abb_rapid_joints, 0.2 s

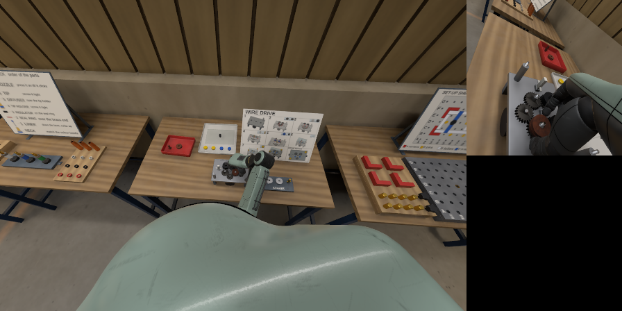R joints 48 6 105 39 -97 -66, 466 -230 97, 5 2 -100, 89 45 5, 27, tips 19 24 149, 19 89 150, 8 53 90, -13 48 80. Torso joints 720. Base. Head -26 56. Camera 94 -31 888, 50 -25 -83, -44 -90 0
MoveAbsJ [48.3,6.1,104.8,38.8,-96.8,-65.5], vmax, fine, tool0;
g_MoveTo 27.2;
Set_thumb [19.4,24.3,148.7];
Set_index [19.3,88.5,150.3];
Set_middle [8.4,52.6,89.6];
Set_ring [-13.4,48.1,79.6];
Set_torso [719.8];
Set_base [0.0,0.0,0.0];
Set_head [-26.2,56.1];

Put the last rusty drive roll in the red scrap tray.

g_MoveTo 22.4;
Set_thumb [19.4,28.3,148.7];
Set_index [19.3,83.5,150.3];
Set_middle [8.3,52.7,89.8];
Set_ring [-13.3,48.1,79.9];
Set_head [-26.0,56.1];
